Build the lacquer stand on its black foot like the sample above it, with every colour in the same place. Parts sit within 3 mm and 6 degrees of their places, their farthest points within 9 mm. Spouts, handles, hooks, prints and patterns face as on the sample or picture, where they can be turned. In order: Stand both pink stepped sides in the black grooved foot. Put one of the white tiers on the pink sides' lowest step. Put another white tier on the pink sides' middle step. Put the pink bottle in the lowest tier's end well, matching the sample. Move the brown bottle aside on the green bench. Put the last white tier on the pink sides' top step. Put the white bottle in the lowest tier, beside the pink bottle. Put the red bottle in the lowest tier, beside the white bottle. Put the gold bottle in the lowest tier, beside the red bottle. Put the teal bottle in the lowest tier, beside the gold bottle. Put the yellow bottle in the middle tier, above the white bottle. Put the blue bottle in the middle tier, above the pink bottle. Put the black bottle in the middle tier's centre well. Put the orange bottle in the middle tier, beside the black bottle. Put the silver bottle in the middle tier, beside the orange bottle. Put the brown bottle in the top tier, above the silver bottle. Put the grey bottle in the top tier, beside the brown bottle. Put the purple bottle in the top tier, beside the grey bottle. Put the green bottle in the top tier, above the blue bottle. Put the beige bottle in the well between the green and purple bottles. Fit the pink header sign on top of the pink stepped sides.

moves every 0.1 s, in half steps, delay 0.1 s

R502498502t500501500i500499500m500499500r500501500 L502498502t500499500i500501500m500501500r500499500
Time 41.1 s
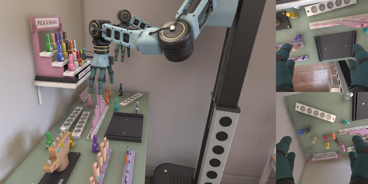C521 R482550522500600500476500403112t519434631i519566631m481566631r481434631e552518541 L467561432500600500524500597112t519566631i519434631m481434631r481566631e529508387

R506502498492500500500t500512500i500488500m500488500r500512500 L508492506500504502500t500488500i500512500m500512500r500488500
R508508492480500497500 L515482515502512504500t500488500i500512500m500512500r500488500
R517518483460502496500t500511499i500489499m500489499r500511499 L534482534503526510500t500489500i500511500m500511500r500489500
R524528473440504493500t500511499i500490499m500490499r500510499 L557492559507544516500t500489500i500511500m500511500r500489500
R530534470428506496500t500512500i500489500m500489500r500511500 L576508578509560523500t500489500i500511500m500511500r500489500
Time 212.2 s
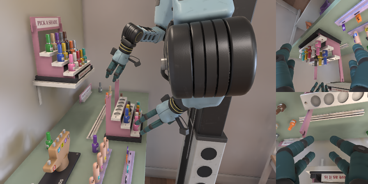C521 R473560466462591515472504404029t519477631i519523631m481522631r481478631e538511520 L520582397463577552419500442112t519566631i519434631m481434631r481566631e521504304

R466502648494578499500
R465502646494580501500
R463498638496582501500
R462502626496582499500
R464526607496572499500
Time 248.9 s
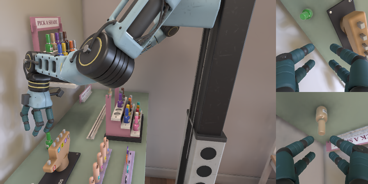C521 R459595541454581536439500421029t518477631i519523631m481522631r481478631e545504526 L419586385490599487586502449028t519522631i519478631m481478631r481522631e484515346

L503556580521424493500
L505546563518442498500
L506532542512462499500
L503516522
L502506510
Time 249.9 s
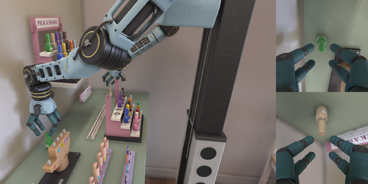C521 R459595541454581536439500421029t518477631i519523631m481522631r481478631e545504526 L419598401500600500600500500028t519522631i519478631m481478631r481522631e480513365

L493480481494564510500
L491486478491594514500
L489490478490614517500e499502451
L490492484490626519500e499500445
L493492487493630520500
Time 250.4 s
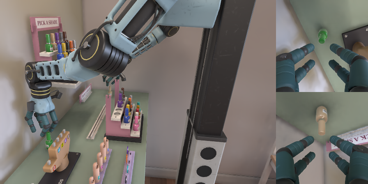C521 R459595541454581536439500421029t518477631i519523631m481522631r481478631e545504526 L417594398491600497586507449028t519522631i519478631m481478631r481522631e481515358

L496492491494632520500
L498492492497632521500
L501492494498634519500
L503492495500634518500
L505492495500634516500
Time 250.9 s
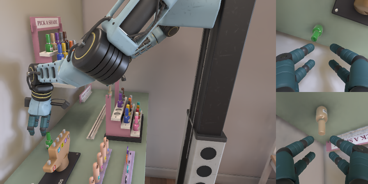C521 R459595541454581536439500421029t518477631i519523631m481522631r481478631e545504526 L415593396478597509510511401028t519522631i519478631m481478631r481522631e482514346

L507494494502632516500
L507494494501632514500
L508496492501632514500
L510496491500630516500
L512500489502626516500
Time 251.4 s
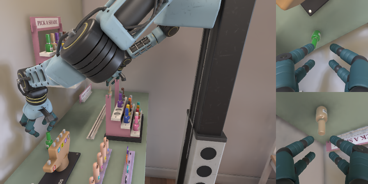C521 R459595541454581536439500421029t518477631i519523631m481522631r481478631e545504526 L417592396487595528421507439028t519522631i519478631m481478631r481522631e479509337

L512504489504618516500
L512514489503596512500
L508518492502568510500
L507516494501540506500
hold
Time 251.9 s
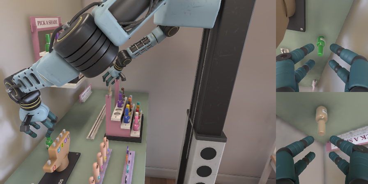C521 R459595541454581536439500421029t518477631i519523631m481522631r481478631e545504526 L419594395499594534400501494028t519522631i519478631m481478631r481522631e477507338

hold
hold
hold
hold
L500488502498488499500
L499478504495474497500
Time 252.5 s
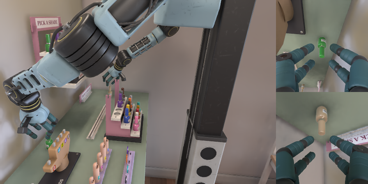C521 R459595541454581536439500421029t518477631i519523631m481522631r481478631e545504526 L419595394500594534400500499028t519522631i519478631m481478631r481522631e477508339

L498478507487446491500
L496488511484420485500
L493496514483400481500
L491502513485388479500
L492504508487382480500e492504535
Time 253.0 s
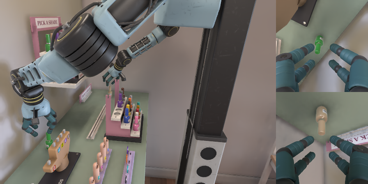C521 R459595541454581536439500421029t518477631i519523631m481522631r481478631e545504526 L418593396494597524411506455028t519522631i519478631m481478631r481522631e476508340

L493504504491378481500
L494504501494376483500
L498504500496376484500
L500504500498376484500
L502504500500374484500
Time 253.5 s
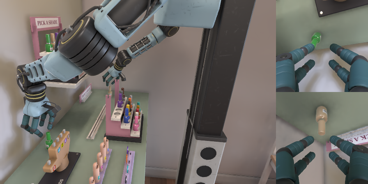C521 R459595541454581536439500421029t518477631i519523631m481522631r481478631e545504526 L416594397492599512476510404028t519522631i519478631m481478631r481522631e476509346

L504506499504376481500
L504508501507378480500
L503512503513386476500
L501514506516400473500
L499518506517422477500
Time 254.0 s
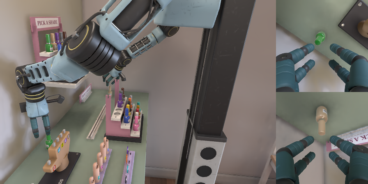C521 R459595541454581536439500421029t518477631i519523631m481522631r481478631e545504526 L416595398497599512557511418028t519522631i519478631m481478631r481522631e477511352

L499518506516446482500
L501514504
L502508501507486496500
hold
hold
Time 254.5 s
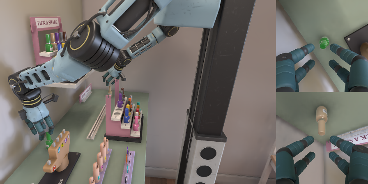C521 R459595541454581536439500421029t518477631i519523631m481522631r481478631e545504526 L416598399502598520580510440028t519522631i519478631m481478631r481522631e476511357

L501498498500500500500
L501498498
hold
hold
L501516498t500489500i500511500m500511500r500489500
L501530498t500495499i500510498m500509498r500491498
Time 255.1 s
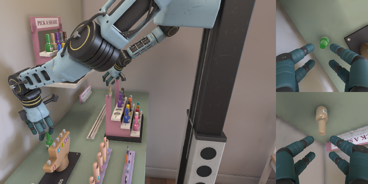C521 R459595541454581536439500421029t518477631i519523631m481522631r481478631e545504526 L416599399502598520580510441028t519522631i519478631m481478631r481522631e476511357

L501532498t500497500i500504500m500503500r500497500
L501522498t499496500i500504500m500504500r500496500
Lt500497501r500497501
Lt500496500
Lt500495498i500510496m500508497r500492497
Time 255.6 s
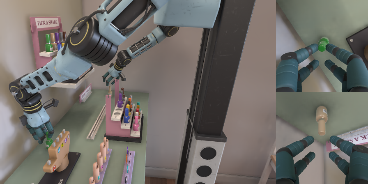C521 R459595541454581536439500421029t518477631i519523631m481522631r481478631e545504526 L416603399502598520580510441012t519514631i519486632m481487631r481513631e475509363

L501496498t500487494i500522489m500519491r500481490
L501480498t500483491i500528484m500523487r500477486
L502458500t500485493i500524487m500515491r500485491
L506434499i500524488m500515492r500485492
L509416496500498500500m500514493r500486493e513508425
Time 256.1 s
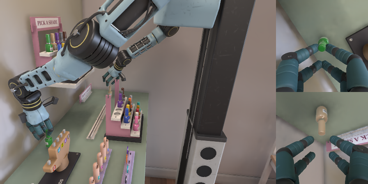C521 R459595541454581536439500421029t518477631i519523631m481522631r481478631e545504526 L415600399502598520580510441008t519512630i519488631m481495628r481505628e475510360

L511394495500496500500
L518378498500492498500i500523489
L531366499501486498500
L547366499501478496500
L576386500502462493500
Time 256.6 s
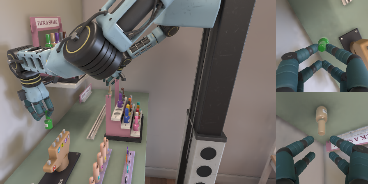C521 R459595541454581536439500421029t518477631i519523631m481522631r481478631e545504526 L418578399501598520583511445008t519512630i519488631m481495628r481505628e479511345

L603414502502448491500t500487494i500522489m500513493r500487493
L630446504502432489500
L648468508502420489500t500487495
L657484512502412489500
L660494517500408490500m500512494
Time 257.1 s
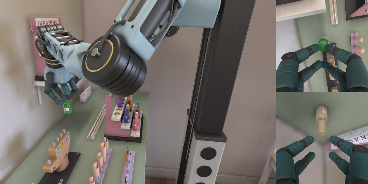C521 R459595541454581536439500421029t518477631i519523631m481522631r481478631e545504526 L441564400497598521598507483008t519513630i519488631m481494628r481505628e491515332

L659502521498404490500
L656510524498402490500i500521490r500488494
L653514529498400490500
L649516536498398490500
L637514547496394491500t500488495i500520491m500511495r500489495e615526561
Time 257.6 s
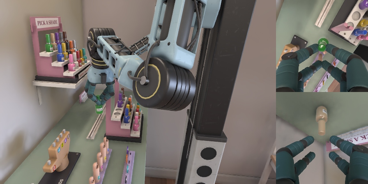C521 R459595541454581536439500421029t518477631i519523631m481522631r481478631e545504526 L472565405491598515588501547009t519513631i519488631m481494628r481506628e514523331

L620510562496388493500e608520583
L584498583496388499500m500510495e587518615
L548488597495392503500i500519491r500490495e564512637
L513498596496410507500e532508634
L491518580496432507500e510502611
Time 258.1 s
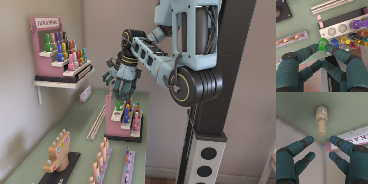C521 R459595541454581536439500421029t518477631i519523631m481522631r481478631e545504526 L490566422485599502526502596009t519513631i519488631m481494628r481506628e535527355

L486540553496458507500t500489495i500518491m500509495r500491495
L488548528499476504500t500489496i500518492
L494538510
hold
hold
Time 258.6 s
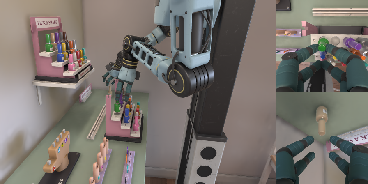C521 R459595541454581536439500421029t518477631i519523631m481522631r481478631e545504526 L488574429482598497507504600009t519513631i519488631m481494628r481506628e535527364

hold
hold
hold
L501508496
L501514494498500500500
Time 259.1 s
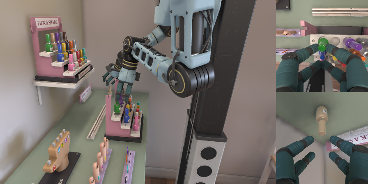C521 R459595541454581536439500421029t518477631i519523631m481522631r481478631e545504526 L488574429482598498507504600009t519513631i519488631m481494628r481506628e535527364

L502522493
L501524496
L501518498
hold
hold
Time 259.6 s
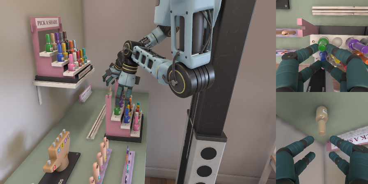C521 R459595541454581536439500421029t518477631i519523631m481522631r481478631e545504526 L488578428482598497507505600009t519513631i519488631m481494628r481506628e535527363

hold
R503516497t500505500i500494500m500495500r500505500 Lt500492497i500513494m500506497r500494497
R503532495t500511500i500489500m500489500r500511500 Lt500497499i500505498m500502499r500498499
R503534495502500500500t500502500i500496499m500497500r500503500 Lt500501500i500499500m500499500r500501500
R503524497t500509497i500485494m500485495r500515495 Lt500503500i500497500m500497500r500503500
Rt500504500i500496500m500496500r500504500 Lt500505500i500495500m500495500r500505500
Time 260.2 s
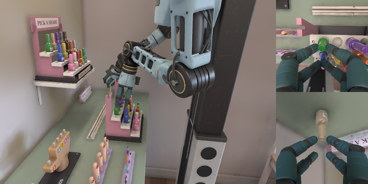C521 R459599541454581536439500421015t518485631i519515631m481516631r481484631e544506524 L488578428482598497507505600011t519514631i519487631m481493628r481507628e535527363

Rt500501501i500501501 L501498498t500510500i500490500m500489502r500511502
Rt500503499i500494498m500497499r500503499 L501480498t500507500i500492500m500488502r500512502
R500496498t500512494i500479489m500483491r500517491 L503462497502504500500t500503500i500495500m500490502r500510502
R500476498t500518490i500470482m500474484r500526484 L512452491503522495500r500506501
R500450498500498502500t500517491i500473484m500480487r500520487 L522454480504546489500e488504466
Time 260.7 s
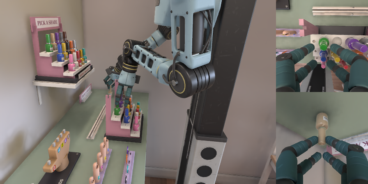C521 R459600541454581536439501421009t518487630i519512630m481506628r481494628e544507523 L488576428482598497507504600029t519523631i519478631m481481630r481519630e535527363

R502418491500494502500t500518491i500471484m500479487r500521487 L535472467500576482500e476504444
R501398479499488502500t500519491i500470482m500477486r500522486 L543492455497600480500m500499500r500501500e462504429
R501410452499476502500i500469481m500477485r500523485 L543506448493616481500m500499500e452502421
R501436426497466503500 L540512445492626485500r500501500
R499458391499458502500 L534514443490630492500
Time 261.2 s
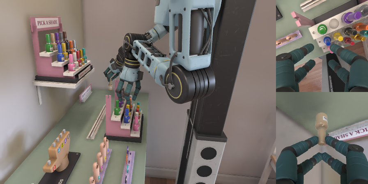C521 R459586538451581533443500418008t518488629i519512630m481505627r481495627e547497531 L495571423492600503555502583029t519522631i519477631m481478631r481522631e531528352

R498466365499454504500 L531516441489632498500
R498468346499454504500 L527516440493632504500
R499466340499458504500 L526516438494632508500e436472415
R498464336499460506500 L524514439496632509500e434464415
R498462336501464506500i500470482m500478486r500522486 L525514441496632509500
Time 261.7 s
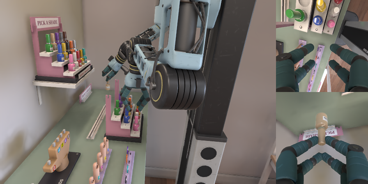C521 R458578509441580515472498404008t518488629i519512630m481505627r481495627e548496531 L501574410494600502600506499029t519522631i519477631m481478631r481522631e517524332

R496462336501464506500 L524514445492632510500
R498462338501464506500 L525512451491632513500
R502460339499462506500 L527512459487630515500
R509460340499458504500 L531510466486628520500
R517458342499450502500 L535508473484624527500e461478483
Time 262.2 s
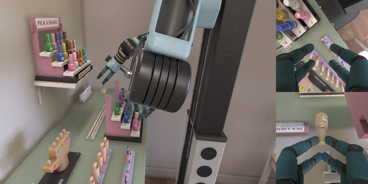C521 R458571480437577503494499400008t518488629i519512630m481505627r481495627e547504525 L505576401488599504566511425029t519522631i519477631m481478631r481522631e509518323

R527458347500442502500 L538506479485620532500
R544460356500432500500 L537506483489616540500
R559462371501422498500 L538506489494612543500
R581466392502410493500 L541506492501608547500
R595476417506404492500 L542506496508604550500
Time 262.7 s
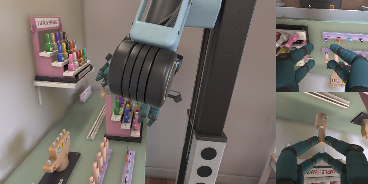C521 R464563449440577478534500406008t518488629i519512630m481505627r481495627e542510521 L512578397471595512486508401029t519522631i519477631m481478631r481522631e503514320

R593506443506410492500 L540508496516598548500e507470459
R582536464506424492500 L537512499520590542500e528464446
R555556481505448495500 L530518497520572532500e537466448
R533560492 L524522496516552523500e527476465
R516544498501486498500 L516518496510530514500e514486482
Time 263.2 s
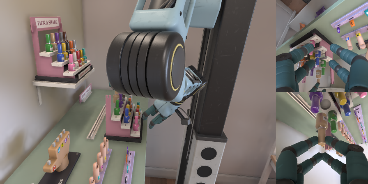C521 R480565436463581454579501439008t518488629i519512630m481505627r481495627e535504527 L519579398461581544427502432029t519522631i519477631m481478631r481522631e505508312

R508526500500494498500 L508512498e504494493
L502506500502506501500
hold
R500500502 L500500500
hold
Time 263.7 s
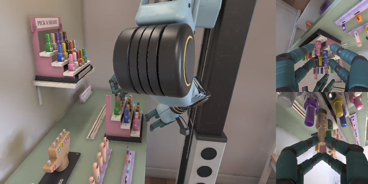C521 R482571436467581452583500444008t518488629i519512630m481505627r481495627e534505527 L520582397463576553418500442029t519522631i519477631m481478631r481522631e506506309

R500504502
R502512501500496500500
R502520501
R502526500500496500500
R500522500
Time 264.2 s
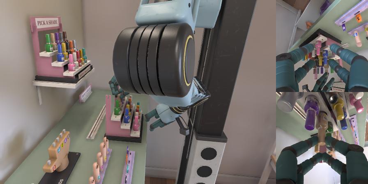C521 R482573436468581451583500445008t518488629i519512630m481505627r481495627e534505527 L520582397463577553418500442029t519522631i519477631m481478631r481522631e506506309

R500514500
hold
R502502500
hold
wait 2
Rt500514494i500476487m500483490r500517490
